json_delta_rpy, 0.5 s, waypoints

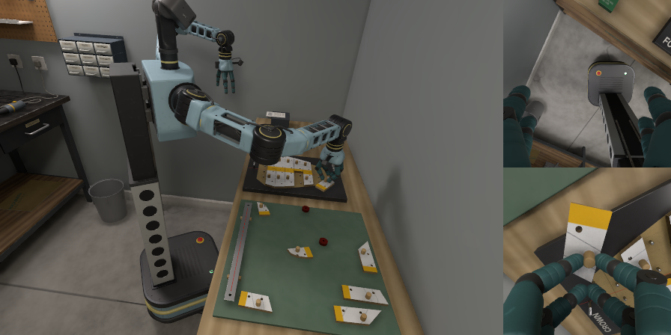R 553 -387 103, 11 7 -99, -54 84 0, 9, tips 19 -10 131, 19 15 131, -19 7 131, -19 -7 131. L 342 228 293, 0 0 -100, 0 -100 0, 112, tips 19 66 131, 19 -66 131, -19 -66 131, -19 66 131. Base. Camera -98 -1049 678, 36 76 -54, 91 -40 5

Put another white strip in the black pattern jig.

{"right": {"position": {"x": 60.1, "y": 166.7, "z": -2.1}, "rotation": {"roll": 0.0, "pitch": -0.3, "yaw": 38.1}, "grip": 0.00, "thumb": {"thumb_x": 0.0, "thumb_y": 3.9, "thumb_z": -1.5}, "index": {"index_x": 0.0, "index_y": -5.9, "index_z": -1.8}, "middle": {"middle_x": 0.0, "middle_y": -3.2, "middle_z": -1.4}, "ring": {"ring_x": 0.0, "ring_y": 3.2, "ring_z": -1.4}}, "left": {"position": {"x": 0.1, "y": 0.9, "z": -0.2}}, "base": {"forward": -0.1, "left": -0.1, "turn_left": 0.0}}
